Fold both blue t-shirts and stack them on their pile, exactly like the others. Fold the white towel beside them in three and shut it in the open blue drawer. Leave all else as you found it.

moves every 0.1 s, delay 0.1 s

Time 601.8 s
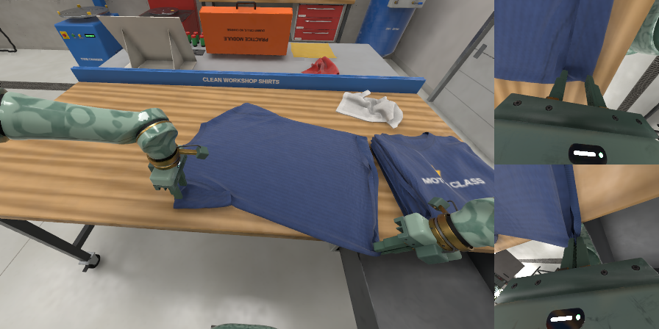C549 R579622294454588510584547472003e637542233 L451619330500600500494500400034e394531298 E503549

L500514500500499500500
L500514500
L500508500
L500503500
hold
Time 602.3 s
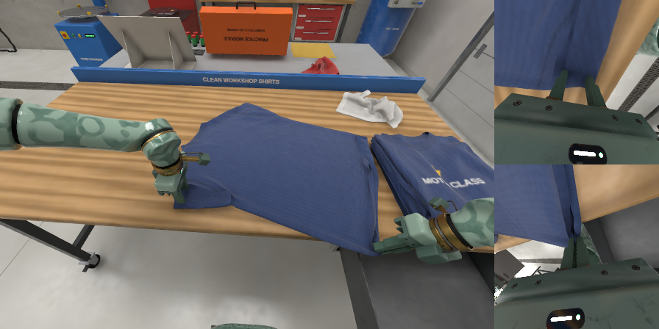C549 R579622294454588510584547472003e637542233 L452625330500600500494500400034e396535299 E503549

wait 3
L500500500
L500501500
L500502499
L500503499
L500503500
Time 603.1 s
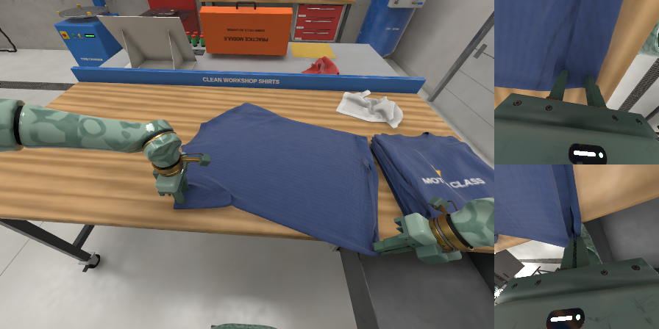C549 R579622294454588510584547472003e637542233 L452626330500600500494500400034e396535300 E503549

L500502500
L500502499
L500502499
hold
hold
L500502499
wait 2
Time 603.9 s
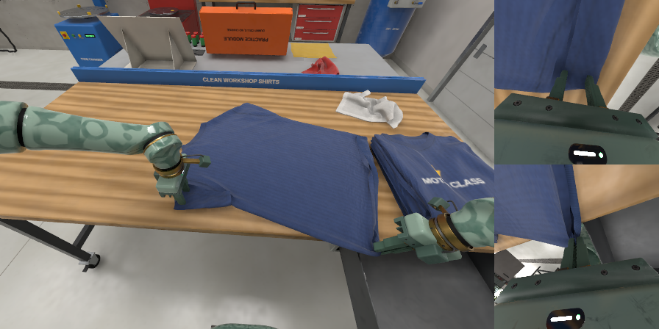C549 R579622294454588510584547472003e637542233 L452627330500600500494500400034e396536300 E503549

hold
L500502499
L500503499
hold
L500502499
hold
hold
L500502499500500499494
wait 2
L500503500
L500503500500500500495
hold
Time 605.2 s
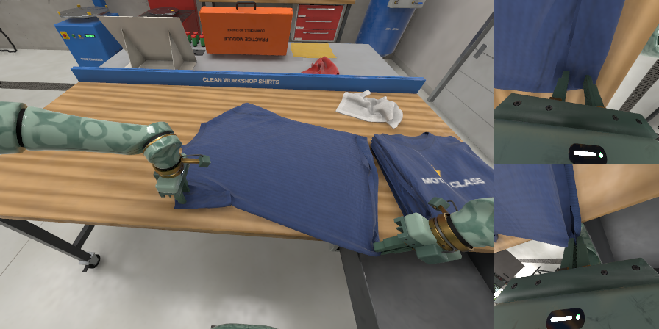C549 R579622294454588510584547472003e637542233 L452627330501600500494500400028e396537300 E503549

hold
L499502499
L499502499500500500494
hold
L499503500
hold
L500503500500500500495
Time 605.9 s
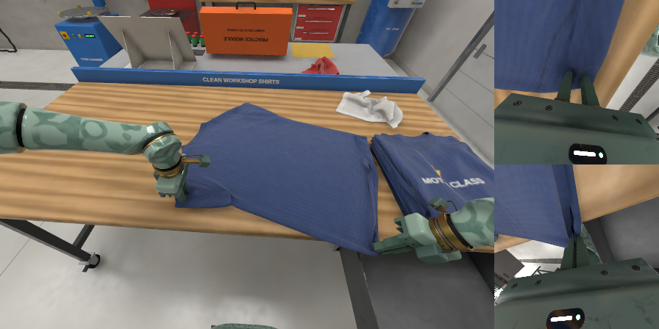C549 R579622294454588510584547472003e637542233 L452627330501600500494500400018e396537300 E503549

hold
L499502499
hold
L499503500500500500496
hold
hold
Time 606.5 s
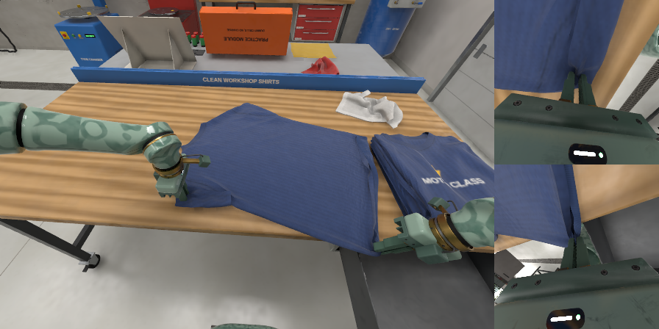C549 R579622294454588510584547472003e637542233 L452627330501600500494500400010e396537300 E503549

hold
L499503499500500501497
hold
L499502499500500500503
hold
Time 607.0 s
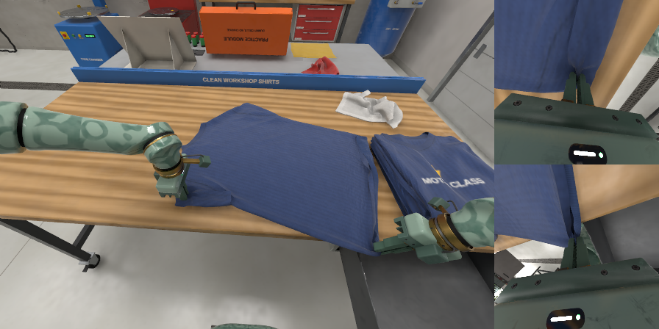C549 R579622294454588510584547472003e637542233 L452627331500600500494500400005e396536300 E503549

L500503499500500500495
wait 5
L499502499
hold
hold
hold
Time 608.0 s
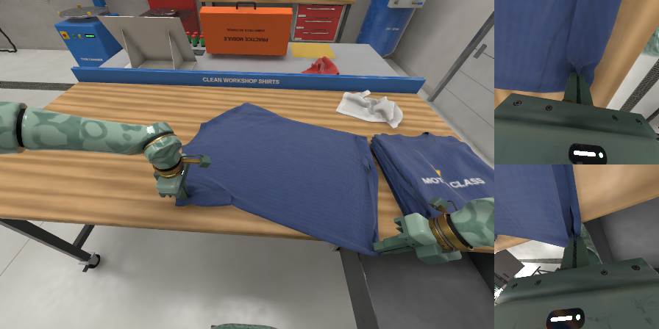C549 R579622294454588510584547472003e637542233 L452627330501600500494501400003e396536300 E503549

L499497495
L499491490
L499488488
R500499499500501500500 L499487487499500501500
L498491482
